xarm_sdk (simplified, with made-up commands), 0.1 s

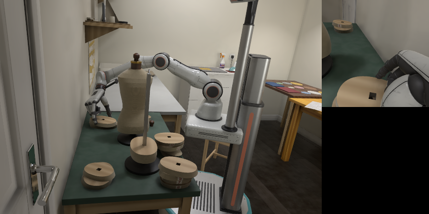R 693 188 45, -39 17 -91, 29 96 6, 73, tips 22 2 177, 22 130 178, 9 62 100, -14 57 89, -30 56 81. Base. Camera 102 1449 608, 17 -93 -32, -97 -21 8
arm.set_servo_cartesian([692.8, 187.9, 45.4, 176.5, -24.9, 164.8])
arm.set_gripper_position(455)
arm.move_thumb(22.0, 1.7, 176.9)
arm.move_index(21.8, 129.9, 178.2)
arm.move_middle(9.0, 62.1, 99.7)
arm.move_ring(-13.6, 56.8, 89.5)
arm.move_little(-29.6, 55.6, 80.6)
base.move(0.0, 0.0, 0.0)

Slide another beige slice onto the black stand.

arm.set_servo_cartesian([693.1, 187.9, 52.2, 176.5, -24.9, 164.7])
arm.set_gripper_position(363)
arm.move_thumb(23.9, 45.6, 173.9)
arm.move_index(24.5, 85.1, 174.1)
arm.move_middle(9.0, 62.2, 95.7)
arm.move_ring(-13.6, 56.8, 85.5)
arm.move_little(-29.0, 56.4, 77.5)
base.move(-0.2, 0.1, 0.0)
